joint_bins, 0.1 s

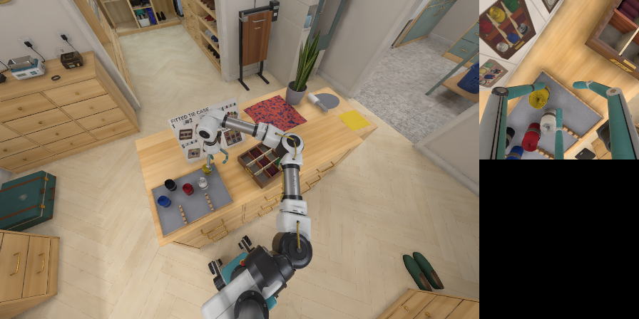R joints 105 45 -89 85 -84 98 38, 589 -200 109, -1 0 -100, -100 -5 1, 68, tips 0 -40 199, 35 20 200, -35 20 199. Torso joints 275. Camera 123 -47 925, 43 -29 -85, -56 -83 0

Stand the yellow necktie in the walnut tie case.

127 123 128 123 127 127 129 99 128 128 128 128 128 128 128 128 128 128
